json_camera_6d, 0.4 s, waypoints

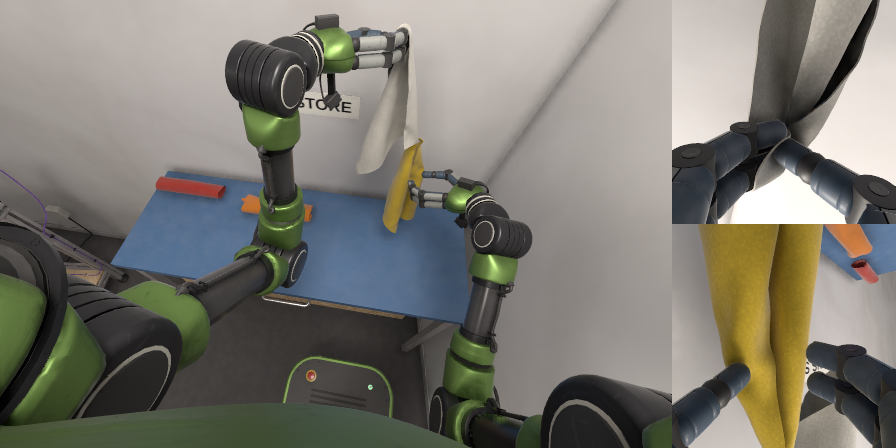R 205 -102 694, -66 -37 66, -71 61 -36, 38, tips 0 -32 146, 12 23 146, -12 23 147. L 96 -290 448, 92 -29 25, -38 -69 62, 0, tips 0 2 142, 12 -7 146, -12 -7 146. Base. Camera 1710, 0 -51 -86
{"right": {"position": [0.205, -0.102, 0.694], "rotation": [0.265, 0.700, 0.663, -0.706, 0.609, -0.361], "gripper": 0.038, "thumb": [0.000, -0.032, 0.146], "index": [0.012, 0.023, 0.146], "middle": [-0.012, 0.023, 0.147]}, "left": {"position": [0.096, -0.290, 0.448], "rotation": [0.002, 0.665, 0.747, -0.382, -0.690, 0.615], "gripper": 0.000, "thumb": [0.000, 0.002, 0.142], "index": [0.012, -0.007, 0.146], "middle": [-0.012, -0.007, 0.146]}, "base": [0.000, 0.000, 0.000]}

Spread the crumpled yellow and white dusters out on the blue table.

{"right": {"position": [0.205, -0.101, 0.694], "rotation": [0.266, 0.701, 0.662, -0.706, 0.609, -0.361], "gripper": 0.030, "thumb": [0.000, -0.025, 0.146], "index": [0.012, 0.024, 0.146], "middle": [-0.012, 0.022, 0.146]}, "left": {"position": [0.096, -0.290, 0.448], "rotation": [0.003, 0.665, 0.747, -0.382, -0.690, 0.615], "gripper": 0.000, "thumb": [0.000, -0.007, 0.137], "index": [0.012, 0.005, 0.140], "middle": [-0.012, 0.005, 0.140]}, "base": [0.000, 0.000, 0.000]}
